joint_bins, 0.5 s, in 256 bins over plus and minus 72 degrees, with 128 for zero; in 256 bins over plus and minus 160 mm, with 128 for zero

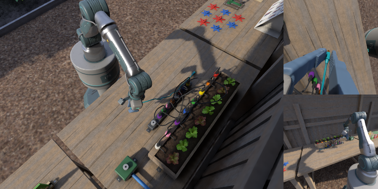R joints 10 33 81 -8 76 -68, 590 -132 150, -19 -10 -98, -86 50 12, 14. Torso joints 66. Base. Camera 944 -373 987, -38 34 -86, 68 73 -1

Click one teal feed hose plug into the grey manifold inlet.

134 119 142 151 111 141 28 128 128 128 128
